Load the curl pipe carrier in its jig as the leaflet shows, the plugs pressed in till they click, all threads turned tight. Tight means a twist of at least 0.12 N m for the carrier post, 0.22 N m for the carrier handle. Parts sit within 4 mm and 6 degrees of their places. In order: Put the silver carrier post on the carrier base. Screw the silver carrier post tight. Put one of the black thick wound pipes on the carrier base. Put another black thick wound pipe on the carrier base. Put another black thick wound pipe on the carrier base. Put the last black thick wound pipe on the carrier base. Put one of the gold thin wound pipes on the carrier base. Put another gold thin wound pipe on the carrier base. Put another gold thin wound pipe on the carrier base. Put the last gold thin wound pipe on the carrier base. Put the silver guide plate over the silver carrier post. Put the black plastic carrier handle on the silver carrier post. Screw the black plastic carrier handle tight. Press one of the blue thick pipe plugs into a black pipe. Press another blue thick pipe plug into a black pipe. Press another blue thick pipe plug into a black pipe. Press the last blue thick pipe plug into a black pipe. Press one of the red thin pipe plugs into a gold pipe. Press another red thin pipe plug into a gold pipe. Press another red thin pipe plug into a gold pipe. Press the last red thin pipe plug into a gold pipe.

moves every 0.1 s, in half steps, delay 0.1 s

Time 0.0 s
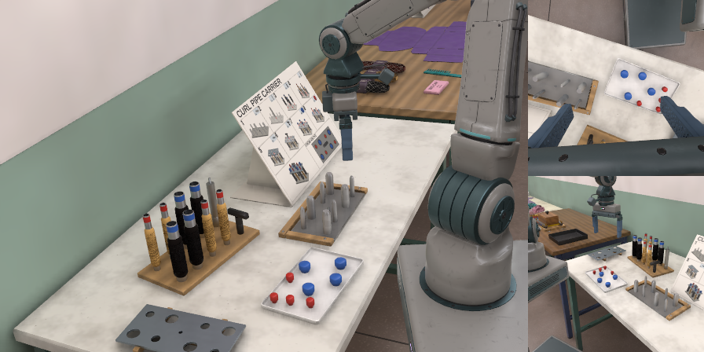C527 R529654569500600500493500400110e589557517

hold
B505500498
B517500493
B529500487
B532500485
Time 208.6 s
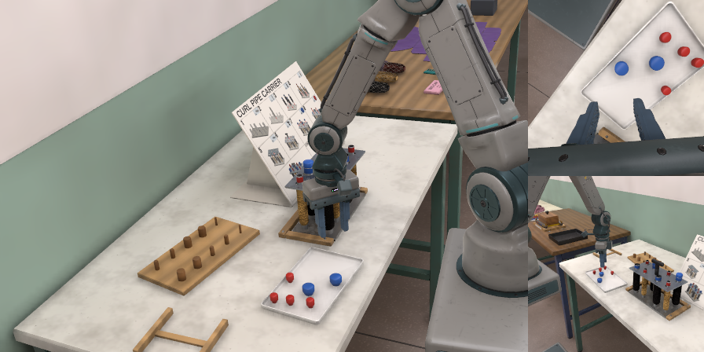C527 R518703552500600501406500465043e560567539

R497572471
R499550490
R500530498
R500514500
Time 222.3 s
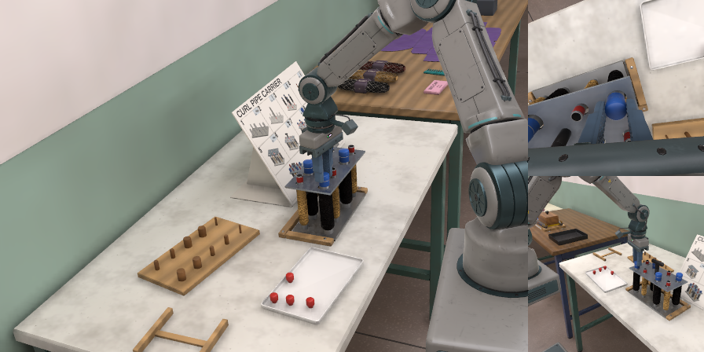C527 R517689600499600501437501423025e576577561

hold
R500514500
R500504500498500500513
R500502500
hold
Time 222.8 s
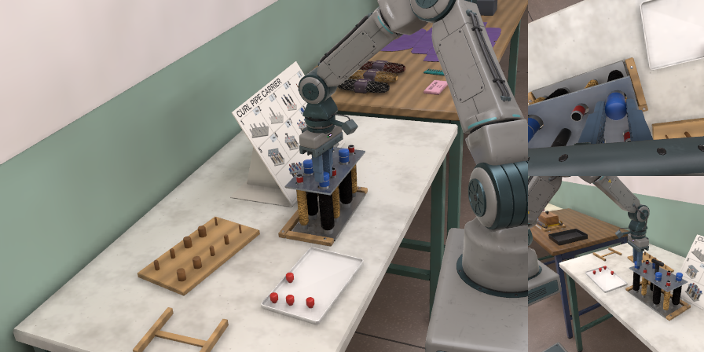C527 R517689600500600500437500423031e576577560

hold
R500496500
R500484500
R498464498500500500496
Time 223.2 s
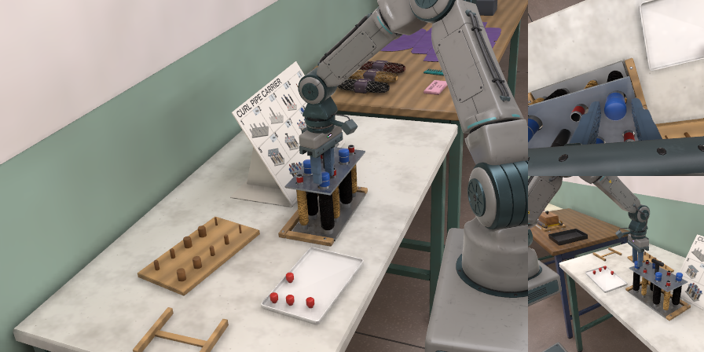C527 R517688600500600500437500423038e576577560

R495434489e515474474
R489422477
R474472449
R457540419
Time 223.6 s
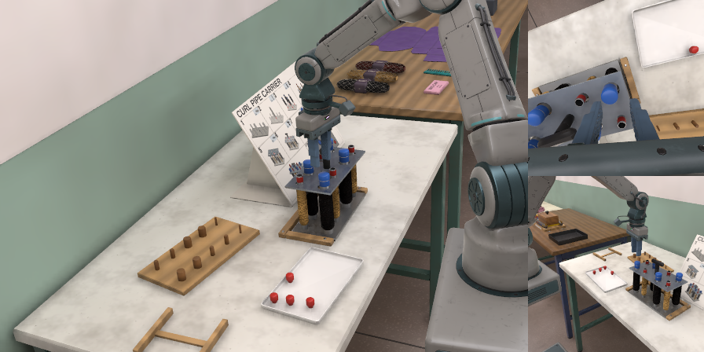C527 R515676597499600501437500423034e578572555

R450576408
R450578406
R452578406e439520503
R452580408e433526502
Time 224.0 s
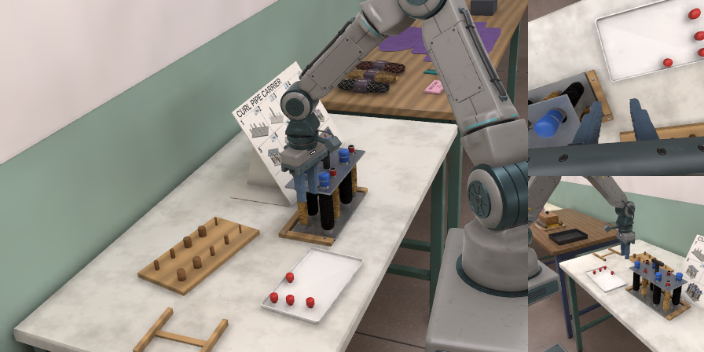C527 R504693574500600500437500423034e565574553

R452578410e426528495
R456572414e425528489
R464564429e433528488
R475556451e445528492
